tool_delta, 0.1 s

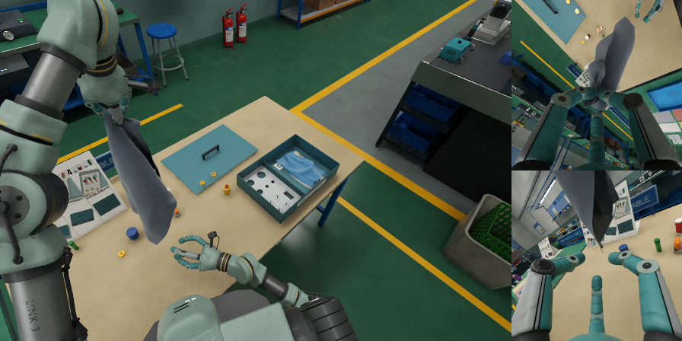R -215 865 363, -96 7 27, 19 88 44, 40, tips 0 -28 147, 24 14 146, -24 14 147. L -297 393 474, -22 95 23, 52 31 -80, 2, tips 0 8 146, 8 -5 145, -8 -4 146. Base. Camera 1062, 4 77 64, 100 -5 0

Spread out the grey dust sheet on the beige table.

R501500510501500505499t500500500i500500500m500500500 L500500500500500500534t500473480i467519471m534519468 B500500500
